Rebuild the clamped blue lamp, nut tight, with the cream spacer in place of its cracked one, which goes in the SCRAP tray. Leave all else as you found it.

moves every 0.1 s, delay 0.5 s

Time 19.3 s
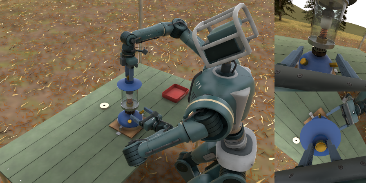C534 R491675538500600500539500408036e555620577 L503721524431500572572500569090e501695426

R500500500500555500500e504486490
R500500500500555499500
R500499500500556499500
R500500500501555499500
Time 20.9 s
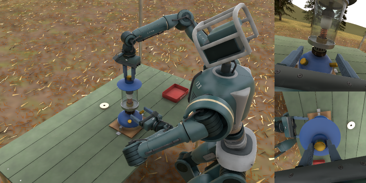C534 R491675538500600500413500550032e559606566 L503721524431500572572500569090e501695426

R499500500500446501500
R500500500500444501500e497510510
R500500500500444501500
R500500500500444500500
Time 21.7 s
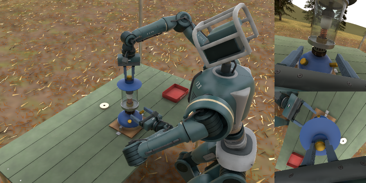C534 R491675538500600500402500482026e558610570 L503721524431500572572500569090e501695426

R501500500499445500500
R501500500499444500500
R501500500499444500500e498509505
R502500500500444500500
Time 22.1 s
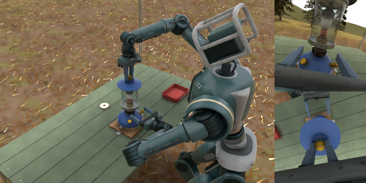C534 R490675538500600500444500417026e556615574 L503721524431500572572500569090e501695426

R501500501500444500500
R501500501500444500500
R501500501500445500500
R501500501500445500500e499507504
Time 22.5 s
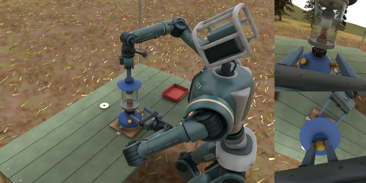C534 R490675537500600500520500402026e555620577 L503721524431500572572500569090e501695426

R501500501499444500500
R501500501499444500500
R500500501500445501500
R500500501500445501500e499505502
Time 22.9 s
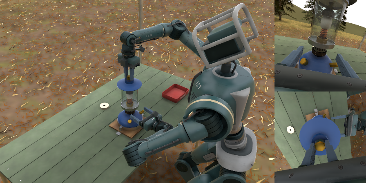C534 R490675537500600500584500445026e553624578 L503721524431500572572500569090e501695426

R500500501500444501500
R500500501500444501500
R500500501499445501500
R499500501499448500500
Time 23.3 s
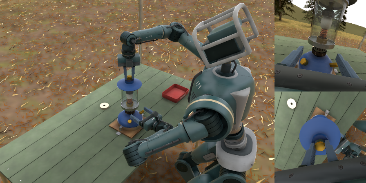C534 R491675537500600500598500522026e552627579 L503721524431500572572500569090e501695426

R499500501499466500500
hold
R499500500
hold
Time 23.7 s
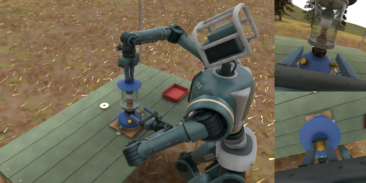C534 R491675537500600500553499585026e551630580 L503721524431500572572500569090e501695426

R499500500500500501510
hold
hold
hold
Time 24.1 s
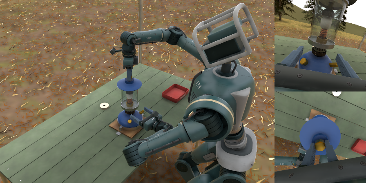C534 R491675537501600500506500600026e551632581 L503721524431500572572500569090e501695426

R500500500499504499500
R500500500500523499500e502494499
R500501500500543500500
R500500499500553500500
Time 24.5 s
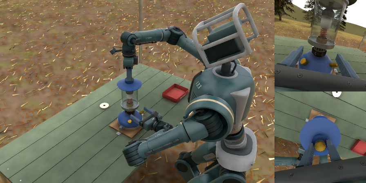C534 R491675537500600501506499600036e551632581 L503721524431500572572500569090e501695426

R500500500500555500500
R500499500500556499500
R501500500500555499500
R500500500500555500500e504490498
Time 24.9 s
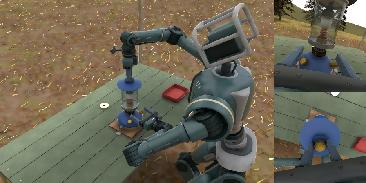C534 R491675537500600500518500598036e551632580 L503721524431500572572500569090e501695426

R500500500500556500500
R500500500500556500500
R500500500500555499500
R500500500500555499500
